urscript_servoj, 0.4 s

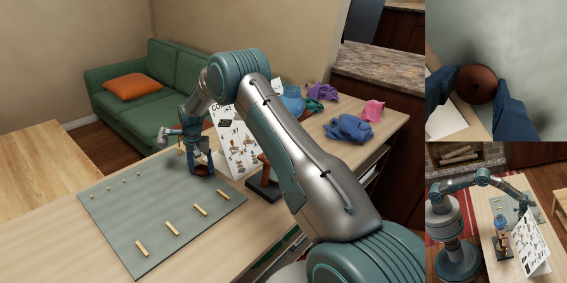R joints 3 63 71 0 46 26, 712 -43 23, 1 -1 -100, 49 87 0, 57. Torso joints 229. Base. Camera -46 282 713, 73 -39 -56, -47 -88 0
servoj([0.0605, 1.0977, 1.2361, -0.0078, 0.7982, 0.4562])
rq_move(94)
set_torso([0.229])
set_base([0.000, 0.000, 0.0000])

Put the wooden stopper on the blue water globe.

servoj([0.0628, 1.0961, 1.2378, -0.0079, 0.7980, 0.4539])
rq_move(122)
set_base([0.000, 0.000, 0.0001])
